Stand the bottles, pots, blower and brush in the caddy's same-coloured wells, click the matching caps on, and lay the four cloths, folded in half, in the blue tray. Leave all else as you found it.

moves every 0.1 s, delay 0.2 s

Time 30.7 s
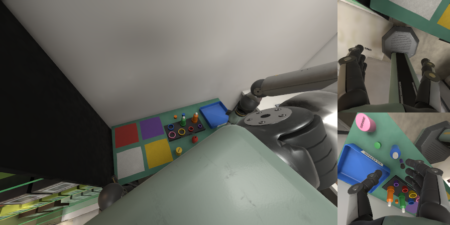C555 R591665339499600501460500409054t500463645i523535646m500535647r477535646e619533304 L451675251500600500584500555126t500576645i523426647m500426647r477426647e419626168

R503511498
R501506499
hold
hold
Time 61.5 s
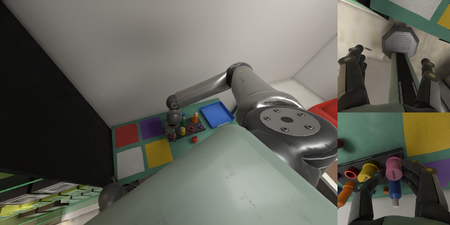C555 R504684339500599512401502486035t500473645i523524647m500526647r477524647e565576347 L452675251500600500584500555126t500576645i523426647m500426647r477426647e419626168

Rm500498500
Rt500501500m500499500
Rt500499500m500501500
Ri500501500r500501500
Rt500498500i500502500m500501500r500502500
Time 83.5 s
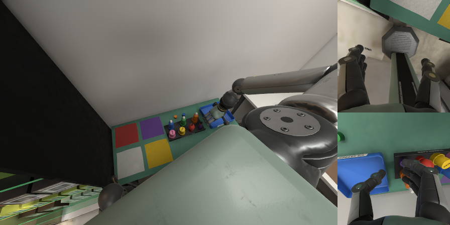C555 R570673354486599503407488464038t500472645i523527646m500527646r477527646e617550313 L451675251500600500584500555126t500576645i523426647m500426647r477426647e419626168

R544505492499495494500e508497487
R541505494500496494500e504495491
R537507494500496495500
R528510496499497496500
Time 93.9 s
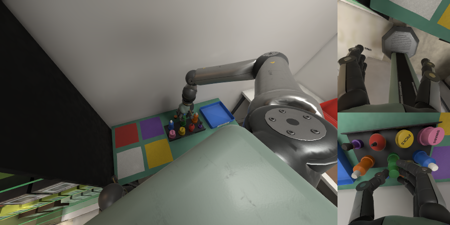C555 R524672362498600499405498470019t500481645i523514646m500518647r477515646e584564343 L451675251500600500584500555126t500576645i523426647m500426647r477426647e419626168

R499504500t500505499i500499500m500495499
R499505500t500503499
R499505500t500502500m500495499r500501501
R499505500t500501500i500501500m500495499r500501501
hold
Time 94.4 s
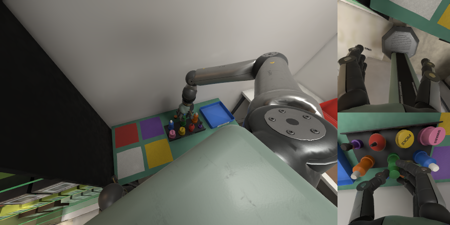C555 R524673362498600499405498470018t500483645i523513646m500519647r477513645e584564343 L451675251500600500584500555126t500576645i523426647m500426647r477426647e419626168

Rt500501500m500496499r500501500
hold
hold
Rt500501500m500498500
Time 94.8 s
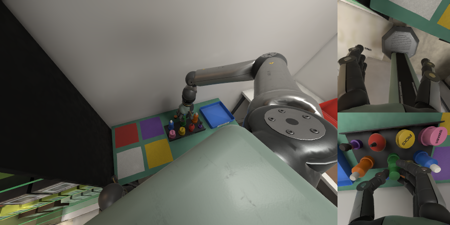C555 R524674362498600499405498470019t500482645i523514646m500519647r477514646e584565343 L451675251500600500584500555126t500576645i523426647m500426647r477426647e419626168

Rt500501500m500500501r500499500
Rt500499500m500501500r500500501
Ri500501500r500501500
Rt500498500i500502500m500501499r500502500
Rt500498500i500503500m500501500
Rt500495500i500506500m500505500r500506500
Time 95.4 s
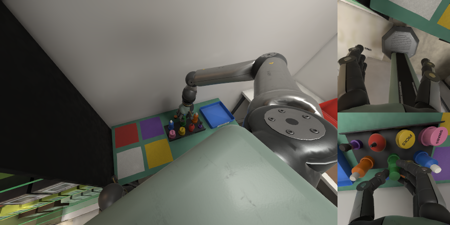C555 R525674362499600499405498470021t500481645i523514646m500520647r477515647e584565343 L451675251500600500584500555126t500576645i523426647m500426647r477426647e419626168

Rt500494499i500507500r500508500
hold
Ri500504500m500501499
Rt500499500m500499499
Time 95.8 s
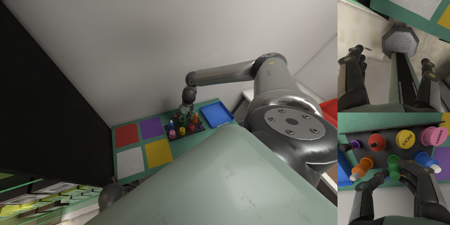C555 R525674362499600499405498470028t500478645i523519646m500524647r477519646e584565343 L451675251500600500584500555126t500576645i523426647m500426647r477426647e419626168

hold
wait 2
R498495500
R498490500
R499487500
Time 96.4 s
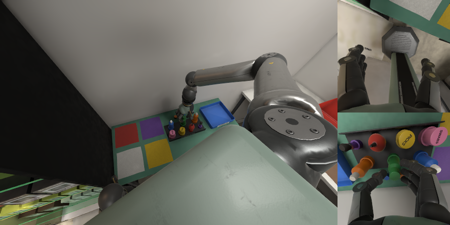C555 R524674362498600499405498470031t500475645i523523646m500524646r477523646e584565343 L451675251500600500584500555126t500576645i523426647m500426647r477426647e419626168

R499487500
R497489501501500499500
R497492501501500498500
R497496501
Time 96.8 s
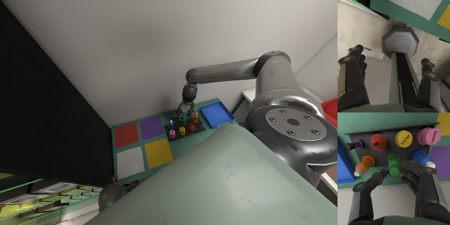C555 R524669362498600499405498470031t500475645i523523646m500524646r477524646e585563342 L451675251500600500584500555126t500576645i523426647m500426647r477426647e419626168

R498499500
hold
Rt500501500m500499500r500499500
Rt500504500i500496500m500496500r500495500
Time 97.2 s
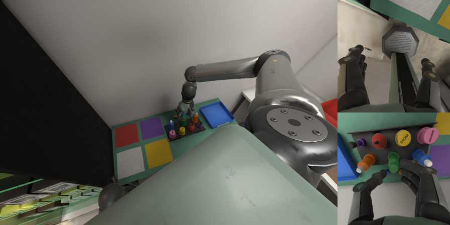C555 R524667362500600500405500470031t500475645i523523646m500524646r477524646e585562343 L451675251500600500584500555126t500576645i523426647m500426647r477426647e419626168

hold
Rt500504500m500496500r500495500
Rt500504500i500496500m500496500r500495500
Rt500504500m500496500r500495500
Rt500504500i500496500m500496500r500495500
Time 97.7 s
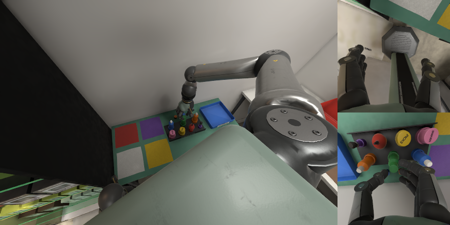C555 R524667362500600500405500470024t500479645i523519646m500520646r477519646e585562343 L451675251500600500584500555126t500576645i523426647m500426647r477426647e419626168

Rt500504500i500496500m500496500r500495500
Rt500504500m500496500r500495500
Rt500504500i500496500m500496500r500495500
Rt500504500i500496500m500496500r500495500
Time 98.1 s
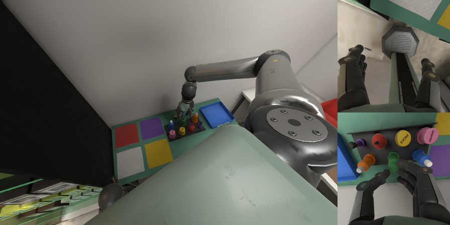C555 R524667362500600500405500470015t500483645i523515646m500515646r477513647e585562343 L451675251500600500584500555126t500576645i523426647m500426647r477426647e419626168

Rt500504500m500496500r500495500
Rt500504500i500496500m500495500r500495500
Rt500504500i500496500m500495500r500496500
Rt500504500i500496500m500495500
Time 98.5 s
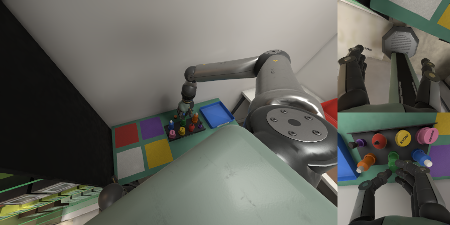C555 R524667362500600500405500470006t500487645i523511646m500511646r477508647e585562343 L451675251500600500584500555126t500576645i523426647m500426647r477426647e419626168

Rt500504500i500496500m500495500
Rt500504500i500496500
Rt500502499i500499500m500498499r500498499
Rt500512494i500495498m500493497r500493497
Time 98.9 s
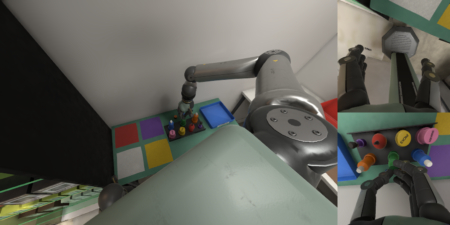C555 R524667362500600500405500470000t500491645i523507646m500506647r477505647e585562343 L451675251500600500584500555126t500576645i523426647m500426647r477426647e419626168

Rt500507497i500498499m500495498r500496499
Rt500502499i500501500m500497499r500499500
Rt500501500i500502501r500502501
R498501500
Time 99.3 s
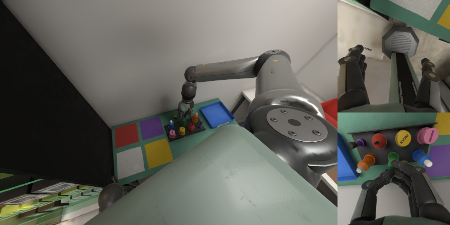C555 R524667362500600500405500470000t500493644i523504645m500507647r477501645e585562343 L451675251500600500584500555126t500576645i523426647m500426647r477426647e419626168

R498503500
R499504500
R499504500
R499504500
R499505500t500507497i500497499m500495498r500498499
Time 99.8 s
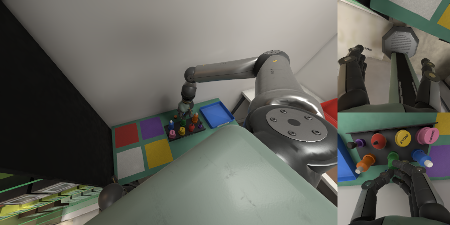C555 R524668362500600500405500470000t500492645i523506646m500507647r477502646e584563343 L451675251500600500584500555126t500576645i523426647m500426647r477426647e419626168

R500507500t500518490i500492496m500489495r500492496
R500508500t500527483i500486493m500483492r500487493
Rt500526483r500488494
Rm500481492
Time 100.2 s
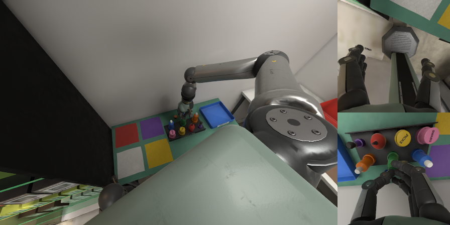C555 R524668363500600500405500470000t500495643i523501644m500507646r477498644e584563343 L451675251500600500584500555126t500576645i523426647m500426647r477426647e419626168

Ri500497499r500497499
Rt500521486
hold
hold
R500507500
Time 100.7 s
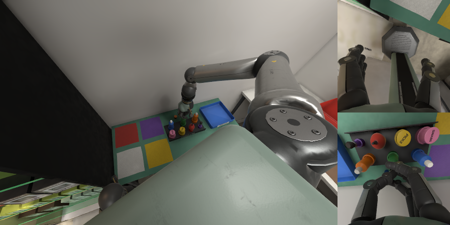C555 R524668363499600500405499470000t500499641i523492640m500509646r477489639e584563343 L451675251500600500584500555126t500576645i523426647m500426647r477426647e419626169

R500508500t500518488i500501501m500481493r500502501
R500509500t500512492i500504502m500484495r500504502
R500510499t500506495i500507503m500488496r500507503
R500511499t500500498i500509504m500492498r500509504
R501511500t500495501i500510505m500497501r500510505
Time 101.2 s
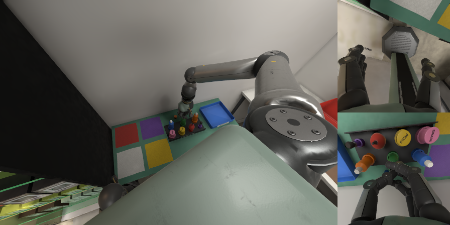C555 R524668363499600500405499470000t500499641i523493640m500509646r477490640e584563344 L451675251500600500584500555126t500576645i523426647m500426647r477426647e419626169

R501511500t500506497i500503502m500492499r500503502
Rt500518489i500494497m500487496r500494497
Rt500524485i500488494m500484494r500489494
Rm500483494
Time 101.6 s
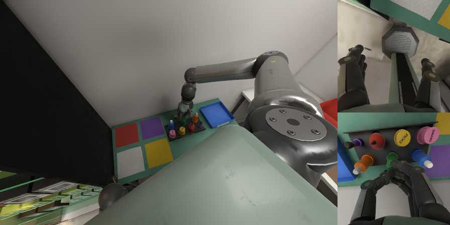C554 R523669363499600500405499469000t500494642i523502645m500507645r477499645e584563344 L452675251500600500584500555126t500576645i523426647m500426647r477426647e420626169

R502509500t500520488i500496498m500484495r500496498
R501505500t500516491i500502501m500484496r500501501
R501502500t500513493i500504502m500485496r500504502
R501499500t500511494i500505502m500485496r500505502
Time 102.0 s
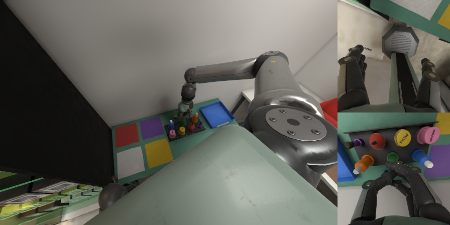C554 R523669363499600500405499469000t500498640i523492640m500509645r477490639e584563344 L452675251500600500584500555126t500576645i523426647m500426647r477426647e419626169

R501496499t500511495i500504502r500504502
R500496499t500502498i500509503m500493497r500509503
Rt500486502i500519504m500506499r500519504
Rt500476503i500521504m500515499r500524504
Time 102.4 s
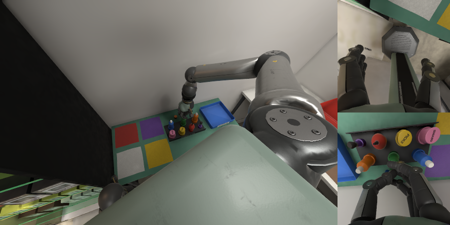C555 R524668362500600500405500470000t500499641i523496642m500510648r477494642e585563342 L451675251500600500584500555126t500576645i523426647m500426647r477426647e419626168

Rt500476503i500520503m500516500
Rt500483502i500515502r500517502
Ri500509500
Rm500502500
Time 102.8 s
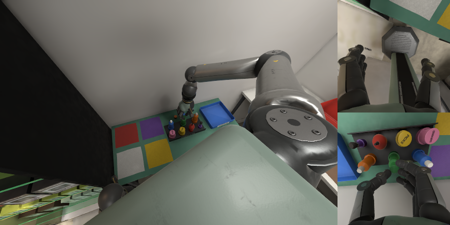C555 R524667362500600500405500470021t500482644i523516646m500520647r477515646e585562343 L451675251500600500584500555126t500576645i523426647m500426647r477426647e419626168

Rt500499500
Rm500499500r500501500
Rt500501500
hold
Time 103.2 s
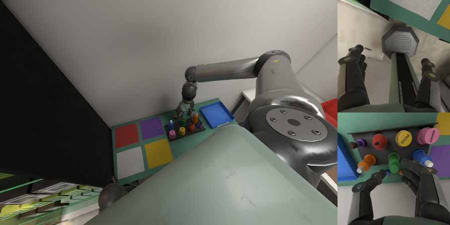C555 R524667362500600500405500470034t500474645i523525646m500525647r477525647e585562342 L451675251500600500584500555126t500576645i523426647m500426647r477426647e419626168

hold
R499504500
R499508500
R499510500
R499509501
R499509501
R498507500
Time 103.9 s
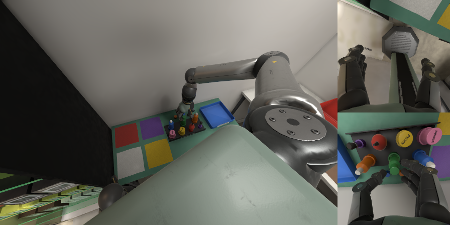C555 R524669362500600500405500470033t500474645i523525646m500525647r477525647e584563343 L451675251500600500584500555126t500576645i523426647m500426647r477426647e419626168

R499504500
hold
hold
Rt500502500i500499500m500497500r500498500
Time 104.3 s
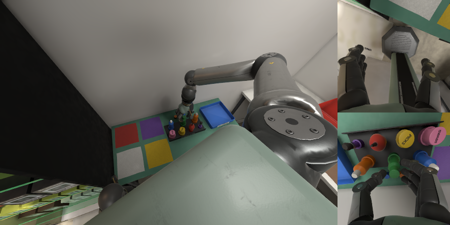C555 R524672362500600500405500469033t500474645i523525646m500525647r477525647e584565343 L451675251500600500584500555126t500576645i523426647m500426647r477426647e419626168

Rt500505500i500496500m500494500r500494500
hold
Rt500505500i500496500m500494499r500494499
Rt500505500i500496500
Ri500496500m500497500r500497500
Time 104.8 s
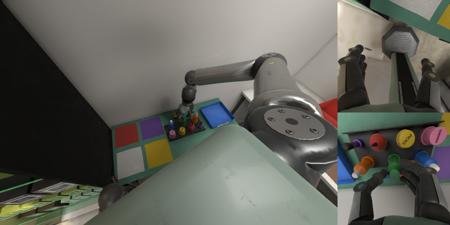C555 R525673362500600500405500469026t500477645i523522646m500521647r477521647e584565343 L451675251500600500584500555126t500576645i523426647m500426647r477426647e419626168

Rt500502499i500499500m500499500r500499500
Rt500507497i500498499m500495498r500497499
Rt500512495i500496498m500492497r500494498
Rm500491497
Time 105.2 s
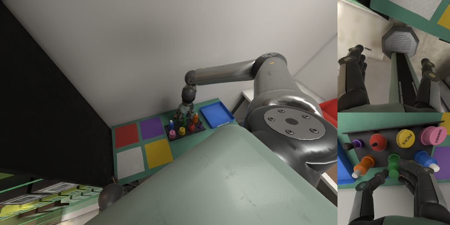C555 R525673362500600500405500469020t500480645i523518646m500519647r477517646e584565343 L451675251500600500584500555126t500576645i523426647m500426647r477426647e419626168

Rt500511496i500495499m500490497r500495499
Rm500488496r500496499
Rt500509497m500487496
Rt500508498m500488497r500499500
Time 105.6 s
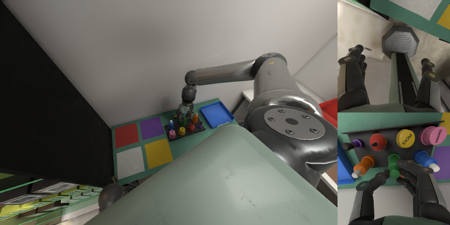C555 R524673362500600500405500469018t500484643i523515645m500519647r477512645e584565343 L451675251500600500584500555126t500576645i523426647m500426647r477426647e419626168

Rt500506498i500501500m500490497r500501500
Rt500504499i500502501m500491498r500502501
R498499500t500501500i500503501m500492498r500503501
R498497500i500503501m500493498r500503501
R498496500t500499500i500503501r500503501
R499496500i500503501m500494498r500503501
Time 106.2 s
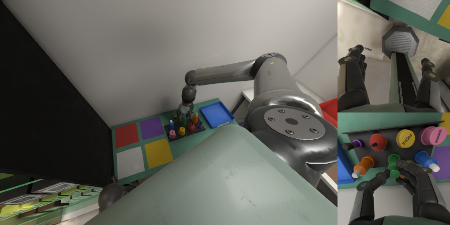C555 R524672362500600500405500470018t500484644i523514645m500520647r477511645e584565343 L451675251500600500584500555126t500576645i523426647m500426647r477426647e419626168

Rm500495499
Rm500494498
Rt500505499i500499500m500494498r500499500
Rt500506498m500493498
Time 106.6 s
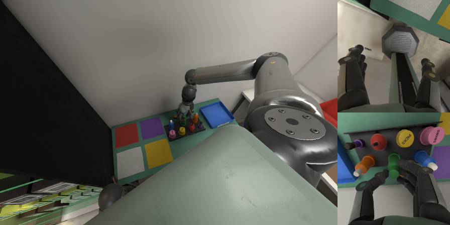C555 R524671362500600500405500470019t500481645i523517646m500518647r477514646e584564343 L451675251500600500584500555126t500576645i523426647m500426647r477426647e419626168

hold
hold
R499501500t500504499m500494498
R499503500t500503499
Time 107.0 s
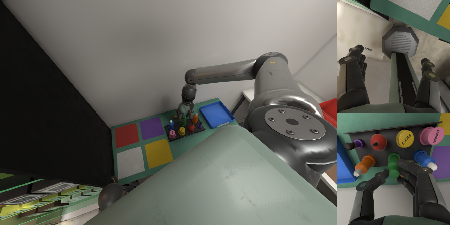C555 R524671362500600500405500470018t500482645i523516646m500518647r477513646e584564343 L451675251500600500584500555126t500576645i523426647m500426647r477426647e419626168

R499504500r500501500
R498504501t500502499i500501500m500495498
hold
R499501500
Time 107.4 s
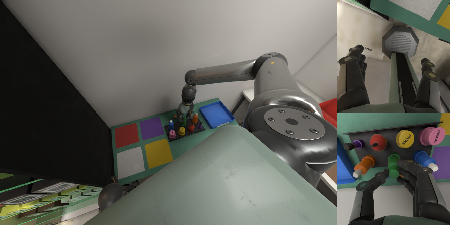C555 R524672362500600500405500469019t500482645i523516646m500518647r477513646e584564343 L451675251500600500584500555126t500576645i523426647m500426647r477426647e419626168

Rt500504499i500499500m500494498r500499500
R499500500t500507499m500492498r500498500
Rt500505499m500494499
Rt500501500m500498500r500500499
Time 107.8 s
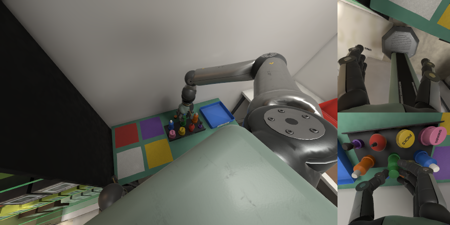C555 R524673362500600500405500469019t500481645i523517646m500518647r477514646e584565343 L451675251500600500584500555126t500576645i523426647m500426647r477426647e419626168

Rt500499500i500501500m500500499r500502500
Rt500498500i500502500m500500499
Ri500503500m500501499r500503500
Rt500498500i500503500m500501500
Rt500496499i500504500m500503500r500504500
Rt500493500i500507500m500506500r500509501
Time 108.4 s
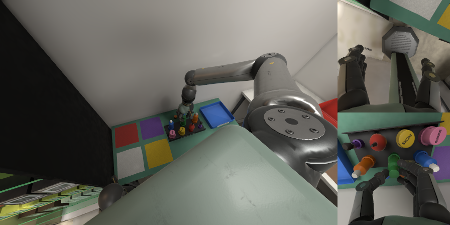C555 R524673362500600500405500470022t500480645i523518646m500519647r477515646e584565343 L451675251500600500584500555126t500576645i523426647m500426647r477426647e419626168

Rt500493500m500506500r500510501
Ri500505500
hold
hold
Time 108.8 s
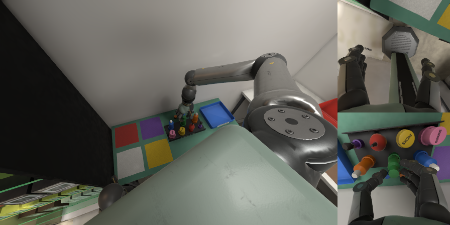C555 R524673362500600500405500470031t500475645i523523646m500524647r477521646e584565343 L451675251500600500584500555126t500576645i523426647m500426647r477426647e419626168

hold
hold
R499494500t500499500i500501500m500501500r500502500
R498487501e505491499
R496482503
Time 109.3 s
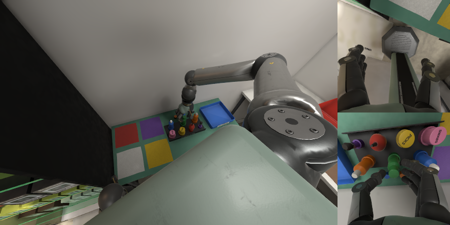C555 R524672362500600500405500469036t500473645i523526646m500526647r477525646e584565343 L451675251500600500584500555126t500576645i523426647m500426647r477426647e419626168

R492482506500501500500
R485489516500504500500
R477497526500507500500
R474504530500508499500
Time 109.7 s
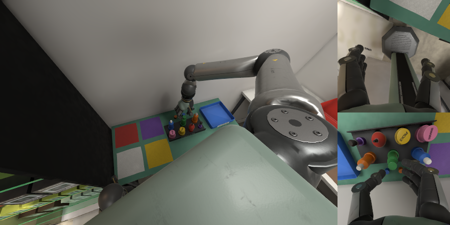C555 R522665365500600500404500471037t500472645i523526646m500527647r477527646e584562343 L451675251499600500584500555126t500576645i523426647m500426647r477426647e419626168

R474508530500508499500
R481517520500505500500
R490526510
R497531504
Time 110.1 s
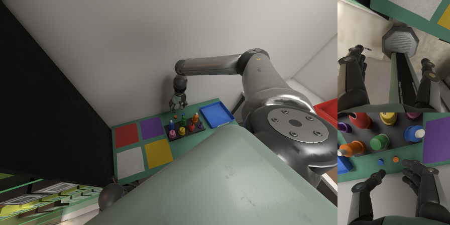C555 R512667377500600500402500482037t500472645i523526646m500527647r477527646e572564348 L452675250500600500584500555126t500576645i523426647m500426647r477426647e419626168

R499533501e491512500
R498531500
R498527501
R499522500
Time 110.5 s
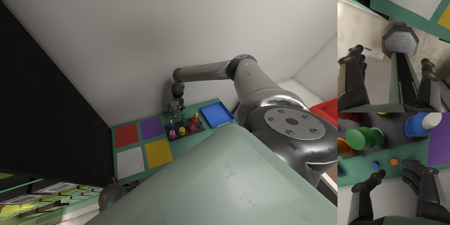C555 R511681378500600500402500482037t500472645i523526646m500527647r477527646e565570349 L451675250499600500584500555126t500576645i523426647m500426647r477426647e419626168

R500514500
R499507500
hold
hold
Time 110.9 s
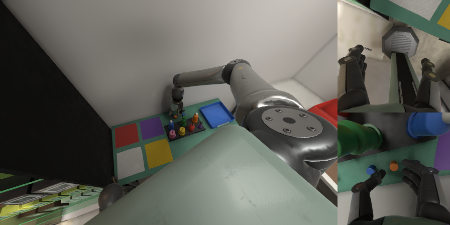C555 R511689378500600500402500482037t500472645i523526646m500527647r477527646e563574349 L452675250500600500584500555126t500576645i523426647m500426647r477426647e419626168

R499500500
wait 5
R500505500
R500509500
R500512500
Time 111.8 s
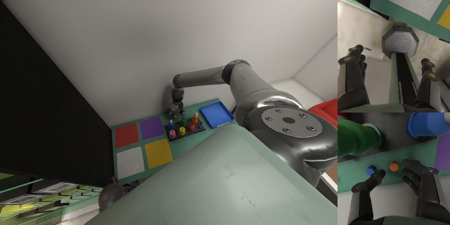C555 R511689378500600500402500482037t500472645i523526646m500527647r477527646e563574349 L452675250500600500584500555126t500576645i523426647m500426647r477426647e419626168

R499512500
R499512500
R499509500
hold
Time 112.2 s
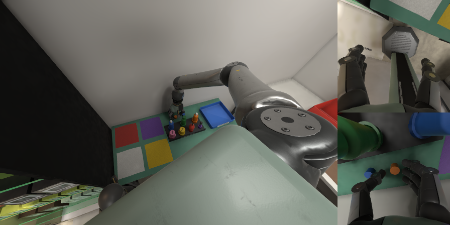C555 R512693378500600500402500482037t500472645i523526646m500527647r477527646e561577348 L452675250500600500584500555126t500576645i523426647m500426647r477426647e419626168

hold
Rt500502500i500499500m500498500r500499500
Rt500505500i500496500m500494500r500495500
Rt500509500i500492500m500491500r500492500
Rt500505500i500490500m500495500r500490500
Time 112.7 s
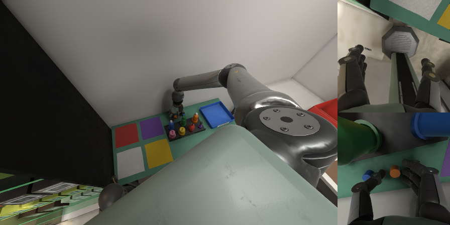C555 R512696378500600500402500482037t500472645i523526646m500527647r477527646e560578348 L452675250500600500584500555126t500576645i523426647m500426647r477426647e419626168

Rt500505500i500496500m500494500r500495500
Rt500505500i500496500r500495500
Rt500507498m500496499r500498499
Rt500515494i500494498m500492497r500494498
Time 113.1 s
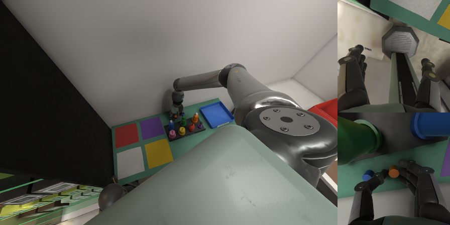C555 R512696378500600500402500482024t500478645i523519646m500520647r477519646e561578348 L452675250500600500584500555126t500576645i523426647m500426647r477426647e419626168

Rt500521490i500490496m500487495r500490496
Rt500516493i500493497m500487495r500493497
Rt500512496i500495499m500484495r500495499
Rt500508497i500499500m500484495r500499500
